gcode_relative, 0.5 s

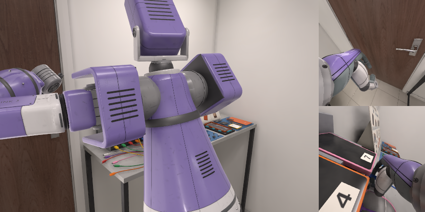R 547 -426 898, 22 -11 -97, -2 -99 11, 0, tips 18 37 105, 19 57 107, 7 45 63, -10 43 55. L 418 262 1133, 24 -25 -94, -71 -71 0, 12, tips 18 -28 106, 18 -66 108, 6 -44 74, -10 -40 66. Base. Camera -469 435 1428, 74 -62 -27, -64 -77 1

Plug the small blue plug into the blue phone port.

T1 G91 G1 X2.1 Y0.1 Z-0.6 A-0.2 B0.2 C-1.1 S0.0
T2 G91 G1 X0.0 Y0.0 Z0.0 A0.0 B0.0 C0.0 S12.5
